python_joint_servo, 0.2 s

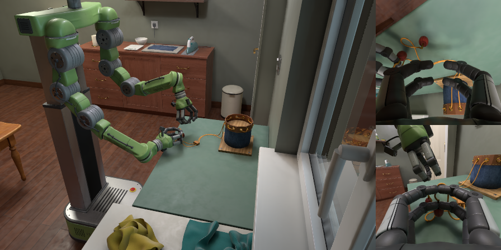R joints 7 -17 49 37 122 -85 2, 538 -16 870, 46 89 1, 89 -46 1, 0, tips 19 -6 131, 18 6 132, -18 7 132, -18 -8 132. L joints -11 -8 48 75 42 -109 -70, 573 74 883, 38 -19 -91, 45 89 0, 17, tips 19 16 131, 18 -17 131, -18 -16 130, -18 16 130. Torso joints 707. Base. Camera 902 -1251 1638, -22 84 -49, 97 25 0
right.servo_j([0.122, -0.296, 0.858, 0.654, 2.135, -1.478, 0.037])
right.gripper.move(0.000)
right.move_thumb(0.019, -0.006, 0.131)
right.move_index(0.018, 0.006, 0.132)
right.move_middle(-0.018, 0.007, 0.132)
right.move_ring(-0.018, -0.008, 0.132)
left.servo_j([-0.188, -0.146, 0.830, 1.311, 0.734, -1.908, -1.215])
left.gripper.move(0.017)
left.move_thumb(0.019, 0.016, 0.131)
left.move_index(0.018, -0.017, 0.131)
left.move_middle(-0.018, -0.016, 0.130)
left.move_ring(-0.018, 0.016, 0.130)
torso.move(0.707)
base.move(0.000, 0.000, 0.000)

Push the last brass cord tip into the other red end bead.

right.servo_j([0.124, -0.278, 0.837, 0.640, 2.142, -1.482, 0.021])
right.move_thumb(0.019, 0.014, 0.115)
right.move_index(0.018, -0.024, 0.105)
right.move_middle(-0.018, -0.023, 0.106)
right.move_ring(-0.018, 0.022, 0.106)
left.move_ring(-0.018, 0.015, 0.130)
